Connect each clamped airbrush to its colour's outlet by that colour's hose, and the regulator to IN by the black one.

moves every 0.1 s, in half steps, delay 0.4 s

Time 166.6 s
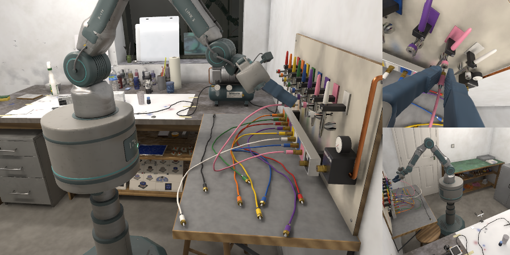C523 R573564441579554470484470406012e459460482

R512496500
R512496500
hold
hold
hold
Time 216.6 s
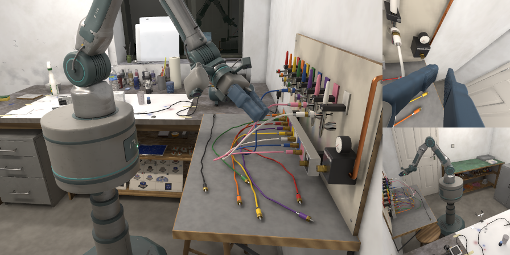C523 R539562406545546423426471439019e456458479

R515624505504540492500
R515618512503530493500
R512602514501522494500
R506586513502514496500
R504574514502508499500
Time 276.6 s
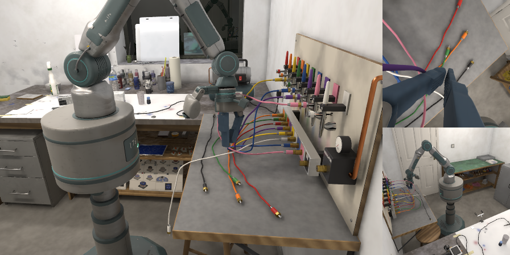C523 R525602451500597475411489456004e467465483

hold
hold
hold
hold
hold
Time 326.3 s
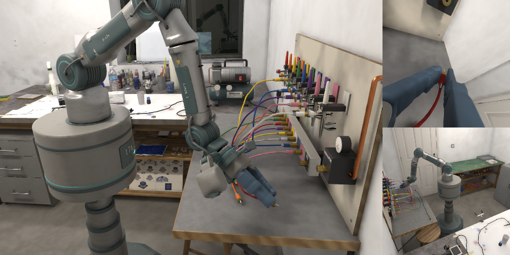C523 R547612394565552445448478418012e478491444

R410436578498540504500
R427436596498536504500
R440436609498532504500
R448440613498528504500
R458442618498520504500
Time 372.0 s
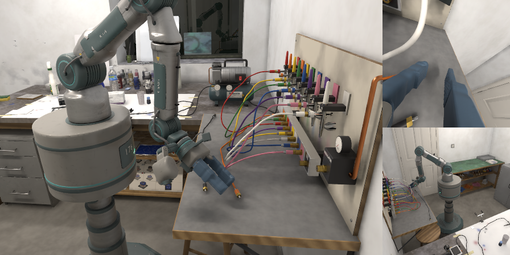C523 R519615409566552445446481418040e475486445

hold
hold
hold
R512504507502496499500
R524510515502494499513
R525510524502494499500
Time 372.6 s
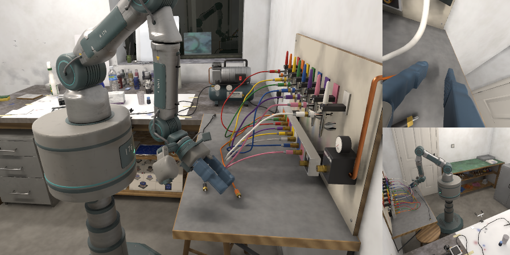C523 R520615409566552445447481418040e475486445

R518506531
R511502528
R508502526
R502500518
hold
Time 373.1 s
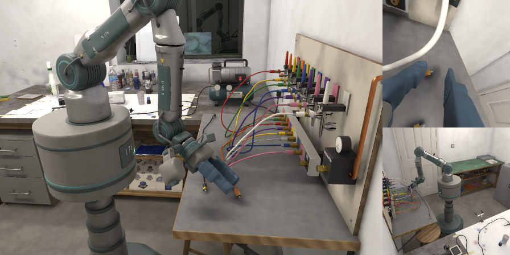C523 R524617412568552448449482416049e477488447

hold
hold
R512504497502500499500
R523512495
R523518495502502499500
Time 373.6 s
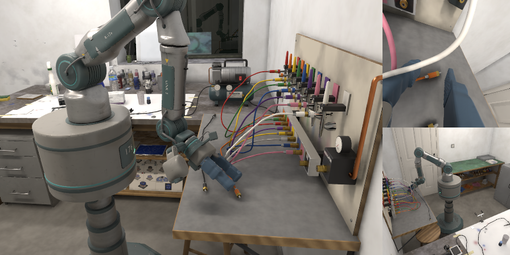C523 R526618417568552448449482416053e480489451

R513518498
R504516499
R498516501500500500492
R497510502
R495506503500500500486
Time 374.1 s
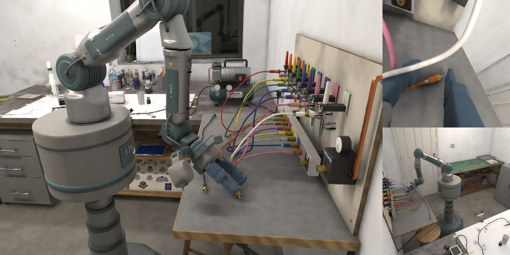C523 R530621415568553449449484416053e481491450

R493506504
R492504505498500501494
R490506507
R490506507499500503493
R490508507
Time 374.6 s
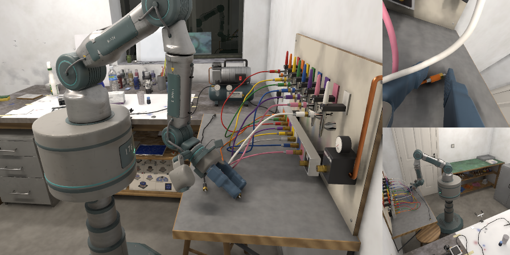C523 R530624416568552449449485416038e483495450

R492506505499500503493
R490506507
R494504506498500501491
R493504507493498504500
R493504507493498507500
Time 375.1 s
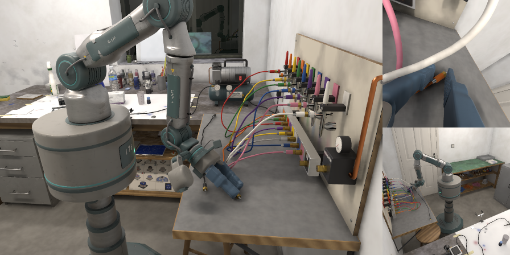C523 R529624417568552449448485416023e484496450

R493504507494500506500
R493504507498500504497
R494504506499500503497
R494504506502498503497
R494504506502498503497
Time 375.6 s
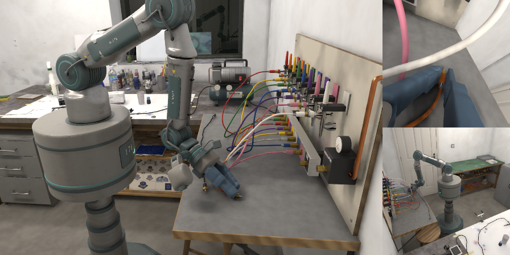C523 R528625417567551447449480416012e485497451

R493504504499498503497
R493504504499500503505
hold
hold
R474482505499502503500
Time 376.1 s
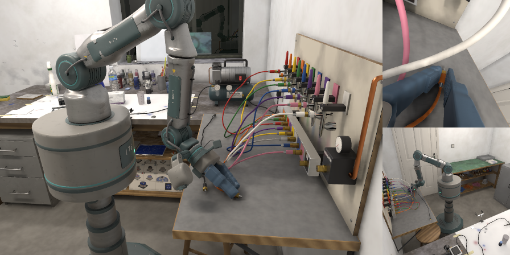C523 R528625417567552446449480417012e485496452

R449458507498510504500
R427442512493528504500
R413444524492546505500
R422432549492550505500
R441416570494548506500
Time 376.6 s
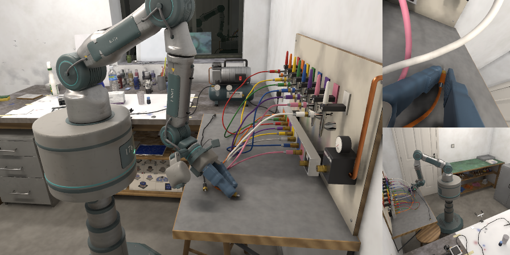C523 R525623418565552445448479417012e485495452

R461404586496540505500
R476400595497534502500
R487404600498526501500
R492410604501520502500
R498416609499510503500
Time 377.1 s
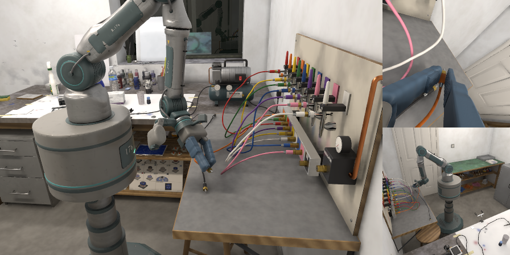C523 R507605429538551423423472443012e481479475

R504422615499500503500
R507432620499490503500
R512438624499482503500
R516442626498478501500
R519444627498476501500
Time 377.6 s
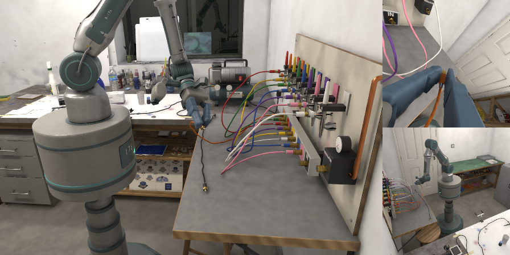C523 R505582455523551417415469457012e462460501

R523448629499472503500
R527452628499468503500
R532458629498464501500
R539462632500460500500
R547468634502456499500
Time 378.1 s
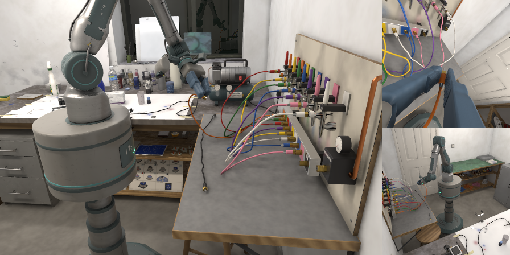C523 R508567487536550421424467444012e445453513

R557474630502454499500
R575484618502452499500
R594492603503454498500
R613502574503460498500
R626510546503468498500
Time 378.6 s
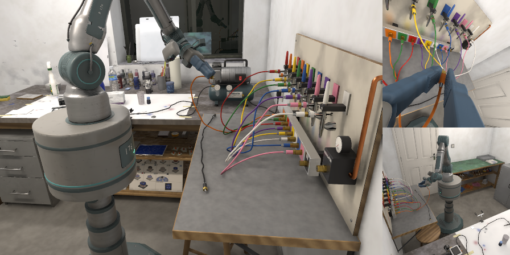C523 R518558521559550437447465423012e436451520

R634516525505474497500
R634518510505478497500
R627516500502484496500
R617512492502490496500
R595508492
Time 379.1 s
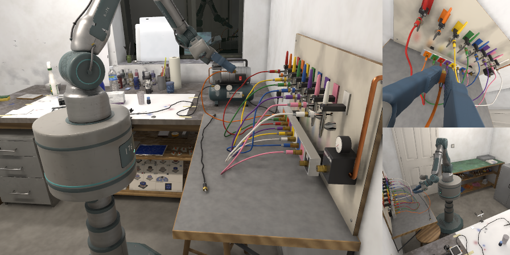C523 R545559541576551460475467409012e444456525

R573504490
R552498492
R539496494
R521496496
R508498497
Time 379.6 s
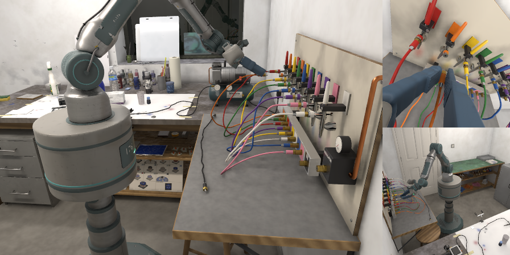C523 R575564541580551468483469407012e460466525

hold
hold
hold
hold
R495496496
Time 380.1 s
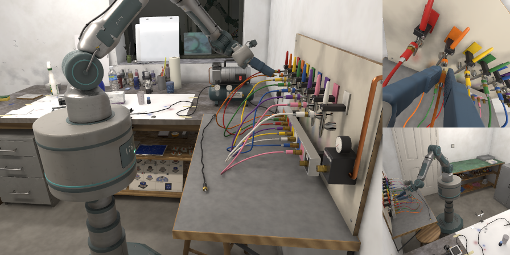C523 R582564540581550469483469406012e465470524

hold
R497496495
hold
hold
hold
R503498501501498502500
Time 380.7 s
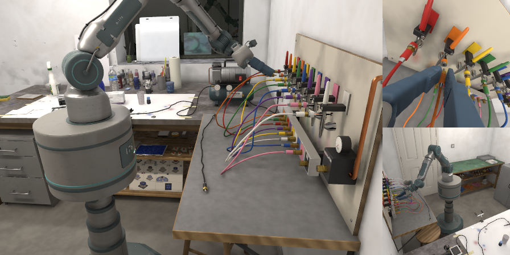C523 R582564540581550469483469406012e465470524

R507498503
R510498501500498500500
R509498499
R508496497
R508496497500500500490
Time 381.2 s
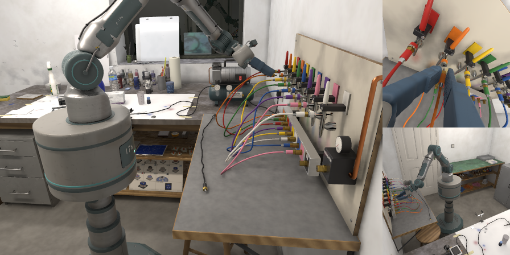C523 R583564540581551470484469406012e466470524

R509496496
R514496496
R518496495
R521496496
R527496494
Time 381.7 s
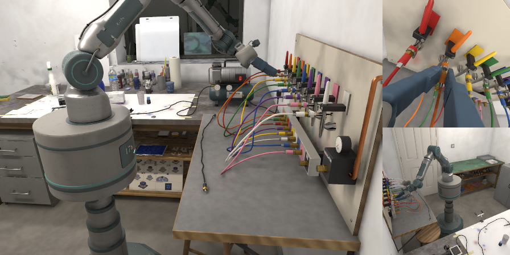C523 R585564540581551470485469406012e467472524

R532496494
R532496494
R532496494
hold
R530496495
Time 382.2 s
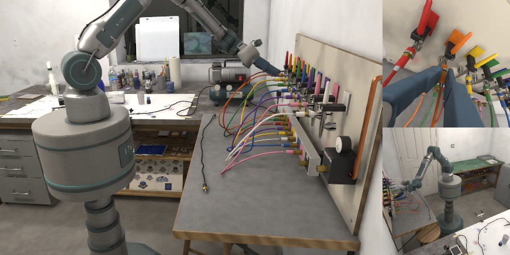C523 R587564540580552470485469406011e469473524

R521496496
R511496498501500494506
R501496497
R492498498
R492498498
R492496498500500500500
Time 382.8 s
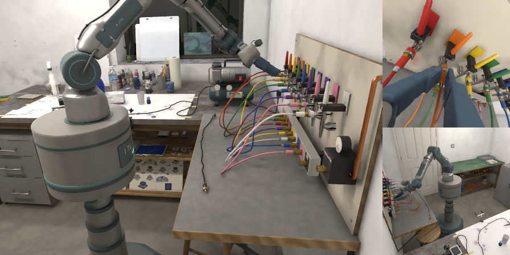C523 R587564540580552470485468406011e469474524

hold
hold
hold
hold
R496496498
